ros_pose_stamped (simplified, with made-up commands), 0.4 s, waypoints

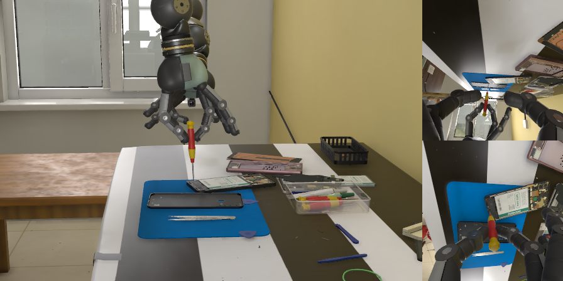R 335 73 806, 14 -9 -99, 98 18 12, 5, tips 0 -13 144, 23 78 145, 0 10 146, -23 78 145. L 348 270 788, 0 -71 -71, 100 0 0, 29, tips 0 24 129, 23 -102 129, 0 -23 131, -23 -103 129. Base. Camera 321 -1054 1051, 4 97 -22, 100 -4 0
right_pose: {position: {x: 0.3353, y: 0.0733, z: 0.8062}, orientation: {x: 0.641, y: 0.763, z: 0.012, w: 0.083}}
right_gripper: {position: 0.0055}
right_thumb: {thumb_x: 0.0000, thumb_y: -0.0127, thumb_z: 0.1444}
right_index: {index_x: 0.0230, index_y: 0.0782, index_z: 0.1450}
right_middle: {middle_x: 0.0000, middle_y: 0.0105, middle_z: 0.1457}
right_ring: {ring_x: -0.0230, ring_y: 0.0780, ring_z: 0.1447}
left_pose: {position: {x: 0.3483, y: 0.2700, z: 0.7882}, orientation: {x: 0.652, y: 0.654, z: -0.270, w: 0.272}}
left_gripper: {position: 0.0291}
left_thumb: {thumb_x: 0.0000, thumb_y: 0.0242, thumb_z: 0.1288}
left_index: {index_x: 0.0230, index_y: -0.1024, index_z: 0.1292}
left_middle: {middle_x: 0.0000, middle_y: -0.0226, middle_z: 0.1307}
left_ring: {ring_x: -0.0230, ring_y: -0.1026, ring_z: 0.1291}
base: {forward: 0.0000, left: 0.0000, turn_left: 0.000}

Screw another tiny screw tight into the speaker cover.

right_pose: {position: {x: 0.3411, y: 0.0779, z: 0.8077}, orientation: {x: 0.751, y: 0.655, z: 0.000, w: 0.081}}
right_gripper: {position: 0.0000}
right_thumb: {thumb_x: 0.0000, thumb_y: 0.0055, thumb_z: 0.1356}
right_index: {index_x: 0.0230, index_y: 0.0779, index_z: 0.1451}
right_middle: {middle_x: 0.0000, middle_y: -0.0204, middle_z: 0.1274}
right_ring: {ring_x: -0.0230, ring_y: 0.0783, ring_z: 0.1446}
left_pose: {position: {x: 0.3482, y: 0.2701, z: 0.7881}, orientation: {x: 0.652, y: 0.654, z: -0.270, w: 0.272}}
left_thumb: {thumb_x: 0.0000, thumb_y: 0.0241, thumb_z: 0.1288}
left_index: {index_x: 0.0230, index_y: -0.1016, index_z: 0.1300}
left_middle: {middle_x: 0.0000, middle_y: -0.0227, middle_z: 0.1307}
left_ring: {ring_x: -0.0230, ring_y: -0.1026, ring_z: 0.1292}
